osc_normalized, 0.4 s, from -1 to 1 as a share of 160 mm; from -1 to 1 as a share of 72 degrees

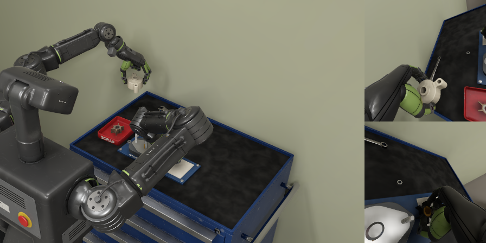R 513 -107 973, 1 2 -100, 73 -69 0, 13, tips 17 27 106, 17 65 108, 6 44 70, -10 40 62, -21 39 57. L 668 169 1126, 0 -1 -100, -69 73 -1, 54, tips 15 -13 124, 23 -81 125, 6 -82 125, -10 -43 56, -22 -42 51. Base. Camera -595 -804 2111, 69 41 -59, 55 -84 6

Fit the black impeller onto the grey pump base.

[-0.001, 0.006, 0.078, -0.001, 0.001, 0.042, 1.00, 0.000, 0.000, 0.000, 0.000, 0.000, 0.000, 0.000, 0.000, -0.016, 0.001, -0.001, -0.016, -0.004, 0.000, -0.010, 0.000, 0.000, 0.000, 0.000, 0.000, 0.000, 0.19, 0.000, 0.000, 0.000, 0.000, 0.000, 0.000, 0.000, 0.000, 0.000, 0.000, 0.000, 0.000, 0.000, 0.000, 0.000, 0.000, 0.000, 0.000]
